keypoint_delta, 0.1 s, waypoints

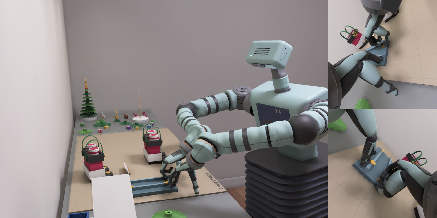R 5 513 1181, -17 98 -4, -96 -17 -23, 1, tips 15 30 90, 16 50 91, 5 36 62. L 55 509 1087, -1 100 1, 79 2 -61, 81, tips 13 11 103, 18 -88 105, 4 -90 105. Base. Camera 539, -1 20 98, 100 3 0

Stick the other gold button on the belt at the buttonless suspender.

R499501500505500501497498499t500500499i500500500m500500499 L497505501505498498505501499t500500501i500498500m500499500 B500500501
